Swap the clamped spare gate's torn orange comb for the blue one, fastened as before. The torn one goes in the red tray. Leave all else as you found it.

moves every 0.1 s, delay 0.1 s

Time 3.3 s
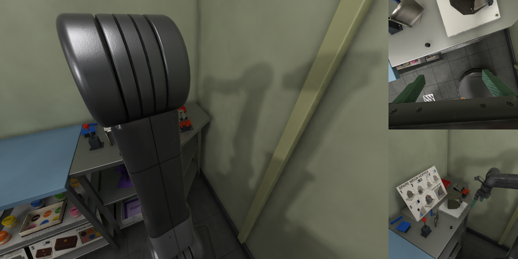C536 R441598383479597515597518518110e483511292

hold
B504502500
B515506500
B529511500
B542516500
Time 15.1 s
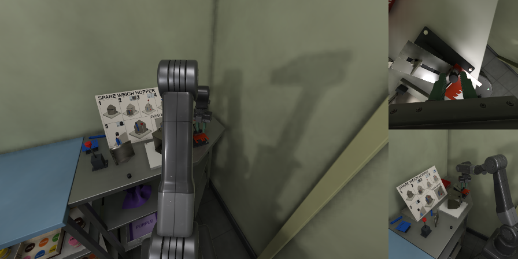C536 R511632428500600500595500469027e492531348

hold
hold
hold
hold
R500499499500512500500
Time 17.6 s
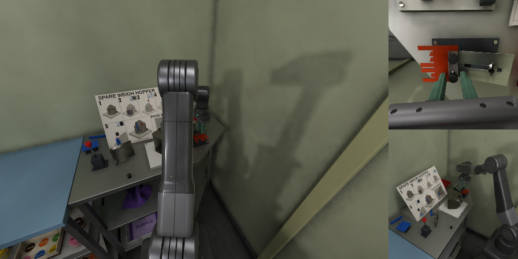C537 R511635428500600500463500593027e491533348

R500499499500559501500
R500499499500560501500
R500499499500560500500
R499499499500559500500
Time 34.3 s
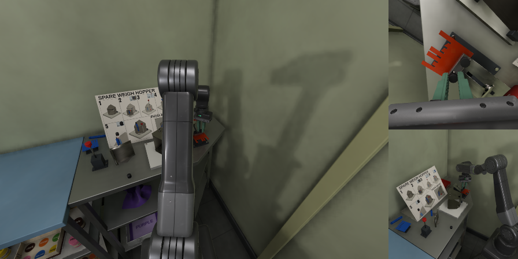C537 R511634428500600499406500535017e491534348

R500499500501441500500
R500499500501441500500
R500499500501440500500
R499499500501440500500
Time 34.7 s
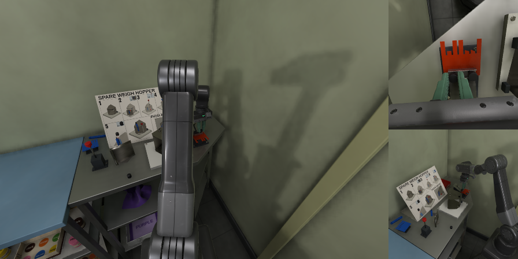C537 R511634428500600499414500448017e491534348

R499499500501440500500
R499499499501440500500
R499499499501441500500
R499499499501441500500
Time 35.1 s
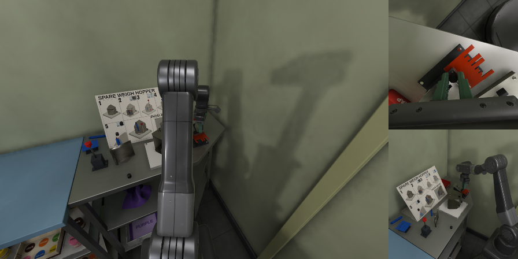C537 R511634428500600500488500401017e491533348

R499499499500440500500
R499499499500440500500
R500499499500442501510
R500499499500453501500
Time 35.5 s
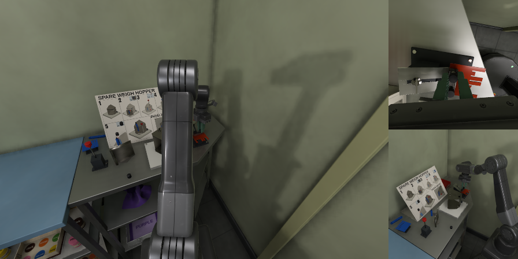C537 R511634428500600500570499428017e491533348

R500499499501467500500
R499499499501482500500
hold
hold
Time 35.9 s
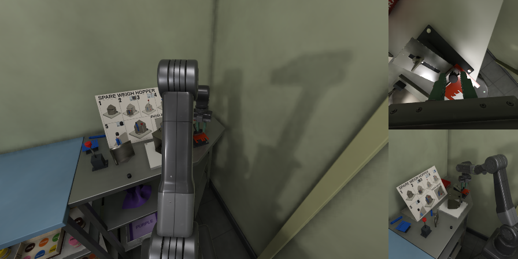C536 R511631428500600500596500474027e492530348

R500499499
hold
hold
R500499499500511500500
R500499499500524500500
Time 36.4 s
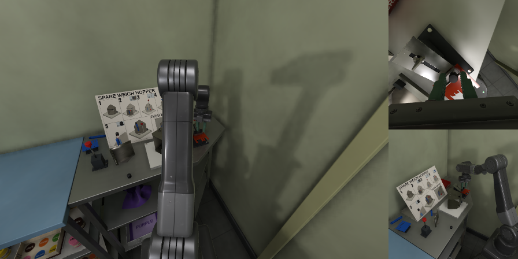C536 R511631428500600500596500472027e492531348

R500500499500539500500
R499500499500549500500
R499499499500554500500
R499499499500555500500
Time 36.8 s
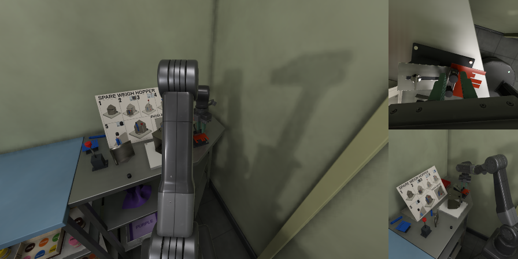C537 R511634428500600500561500421027e491533347

R500499499500555500500
R500499499500555500500
R500499499500555500500
R500500499500555500500
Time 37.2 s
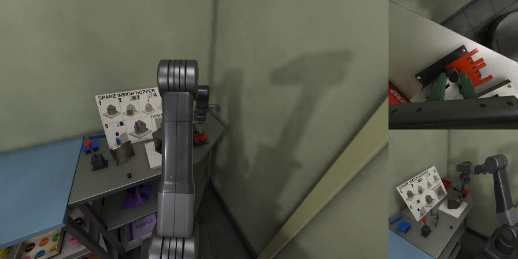C536 R511631429500600500484500401027e492531348

R499500499500555501500
R499499498500555501500
R500499498500555500500
R500499499499555500500
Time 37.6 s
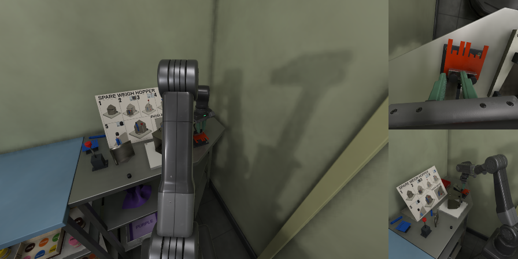C536 R511631428500600500416500446027e492531348

R499499499499555500500
R500499499500553500484
R500499499501543500500
R500499499500531500500
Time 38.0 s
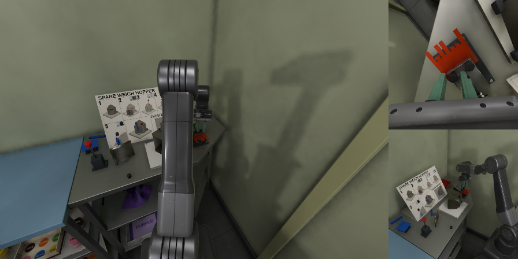C536 R511631428500600500402500522027e492531348

R499500499500517500500
hold
hold
R500500499500500500493
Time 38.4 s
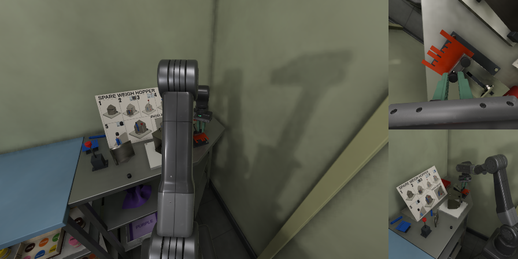C537 R511634428500600500410500543017e491533348

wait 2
R500500499500488500500
R499500499500475500500
R499499499500462500500
R500499499500451500500
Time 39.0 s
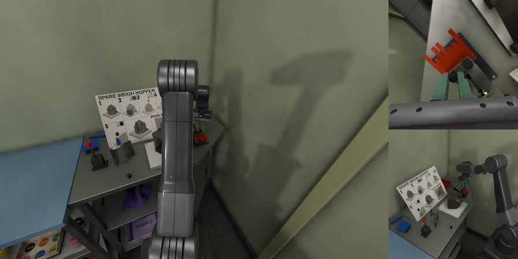C537 R511634428500600500402500519017e491533348

R500499499500446500500
R500498499500445500500
R500498499500445500500
R500498499500445500500
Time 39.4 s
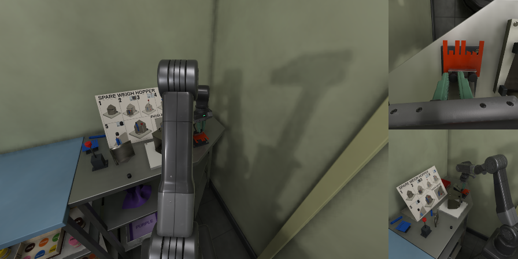C536 R511631428500600500419500442017e492531348

R500498499500445500500
R500497499500445500500
R500497499500445500500
R500497499501445500500
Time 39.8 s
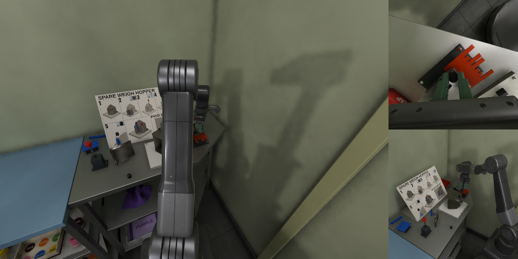C536 R511631428500600500488500401017e492531348

R500497499501445500500
R500496499500445500500
R500496499500445500500
R500496499501446500500
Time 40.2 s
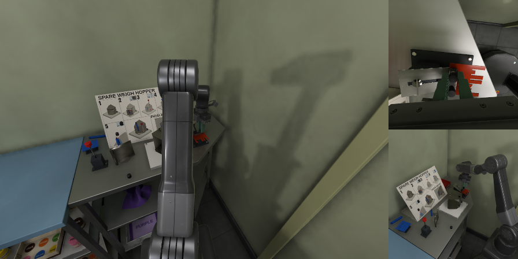C536 R511631428500600500565500424017e492531348

R499498499501456500500
R499500499500469500500
R499500499500484500500
R500499499500495500500
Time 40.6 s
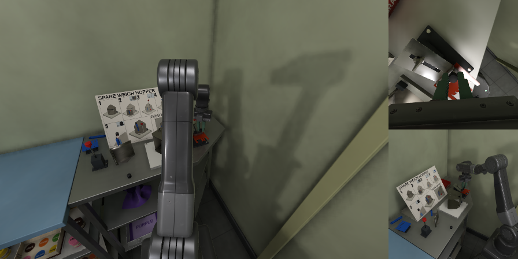C537 R511633428500600500596500472017e491533347

R500499499
hold
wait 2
R500496499
R501492501
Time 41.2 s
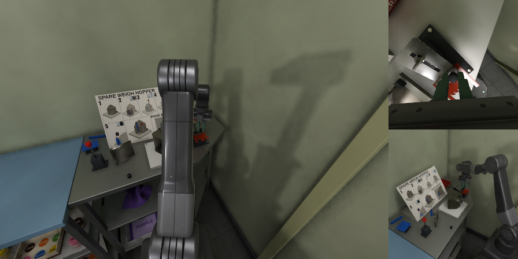C536 R511630428500600500596500474017e492530348

R505487504500505500500
R509485508500511500500
R513489511500522500500
R514494512500533500500
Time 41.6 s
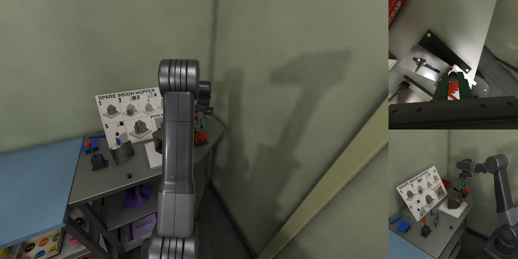C537 R513628430500600500594500466017e492533347

R514497512500540500500
R513498512500542500500
R513499511500543500500
R513500511500544500500
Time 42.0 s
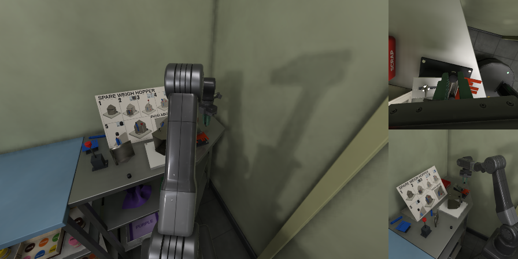C536 R520624436499600500562500421017e496534352

R513499511500544500500
R513499512500543499500
R513499512500543499500
R512499511500544500500
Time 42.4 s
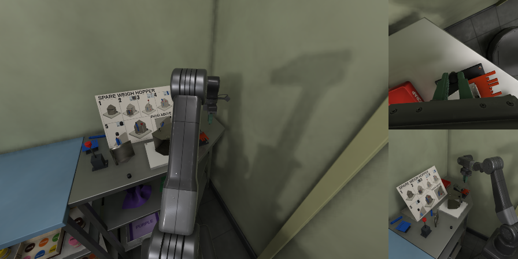C536 R526624442500600500500500400017e499539357

R512499511500544500500
R512500511500543500500
R512501511501542500500
R512503510500540500500
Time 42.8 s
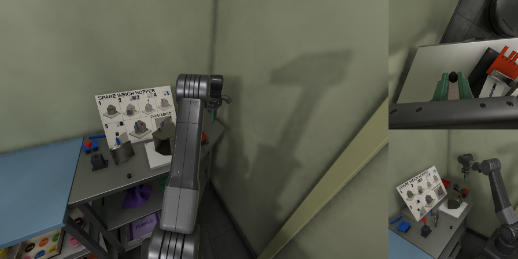C536 R531624447500600500439500421017e502544362

R509512508500531500500
R505524505500520500500
R502533501501510500500
R500536499
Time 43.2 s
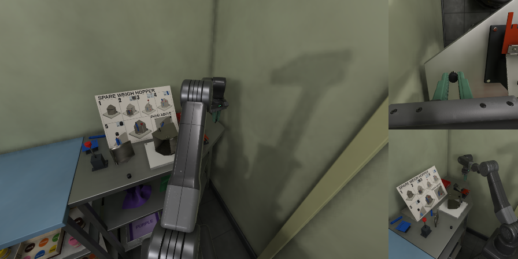C536 R535630451500600499410500457017e504550367

R499531499500501500500
R499523499
R499512499
R499505499500499500514
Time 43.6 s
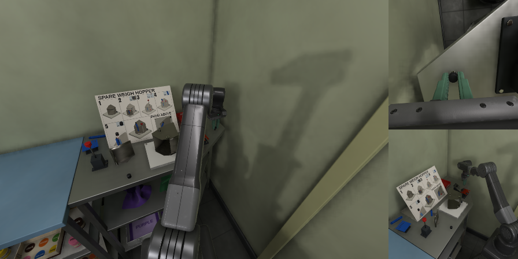C536 R535644451500600500408500460017e505554370

hold
hold
hold
hold
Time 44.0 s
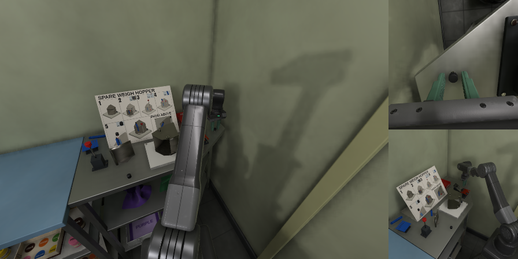C536 R535646452500600499409499459031e505554370

hold
R500497498501507500500
R500494498500516500500
R499488498500527500500
R497483498500536500497
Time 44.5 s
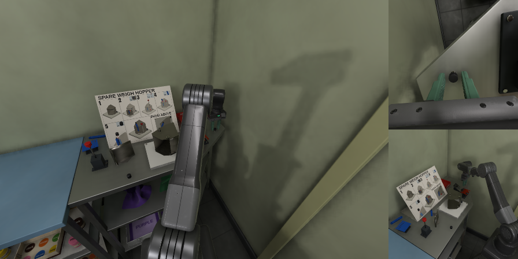C536 R536645451499600500405499470031e505554370

R496477497500541500500
R495472496500542500500
R495471495500542500500
R494472494500542500500
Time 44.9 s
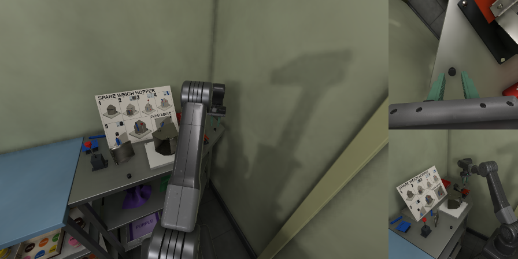C536 R534636450500600500404500528027e504550367

R491477492500543500500
R487483489500543500500
R482490485500542500500
R479495483500542500500
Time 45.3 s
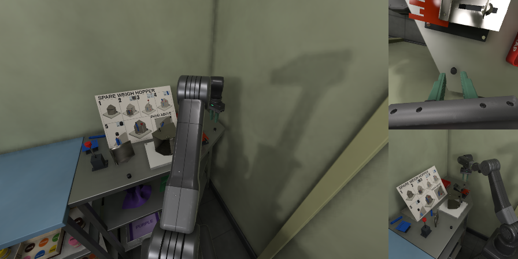C536 R531626447500600500440500580028e501544362

R477498481500543501500
R477499481500543501500
R478499480500542500500
R477499480499542500500
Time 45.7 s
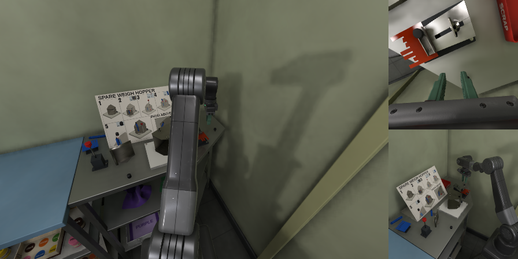C536 R522625440500600500500500600028e497537355

R477499481500543500500
R477499481500543500500
R477499481500542500500
R478500481500542501500
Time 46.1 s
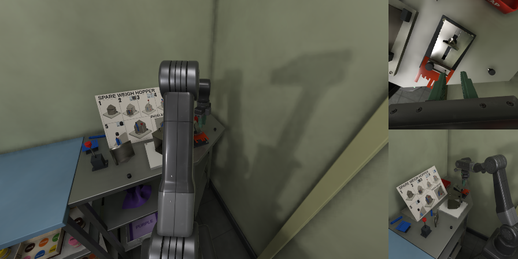C536 R512625432500600500560500580028e492531348

R481503484500539501500
R485506487500534500500
R491511492500522500500
R497513496500511500500
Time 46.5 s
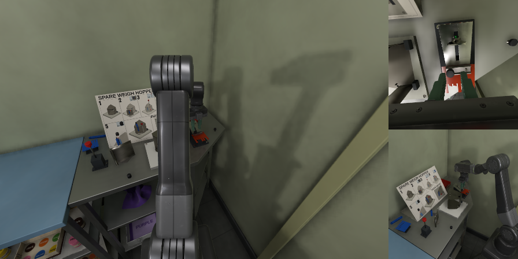C537 R503629425500600500594500534028e488530343

R500512499
R500508499500501500483
hold
hold
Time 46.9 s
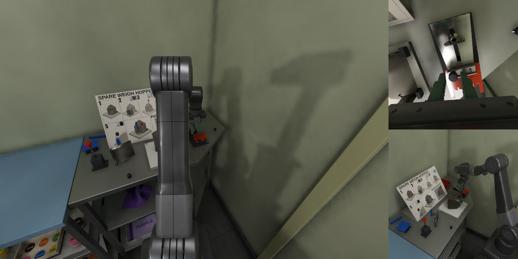C536 R503632425500600500597500525028e489528344

R500500499
hold
hold
R499500499500500500493
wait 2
R499500499500488500500
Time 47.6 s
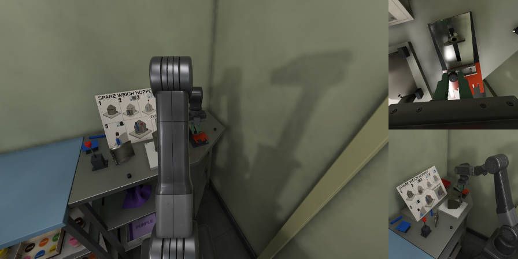C537 R502635424500600500597500524017e487531344

R499500499500473500500
R499500499500458500500
R499500499500447500500
R499500499500441500500
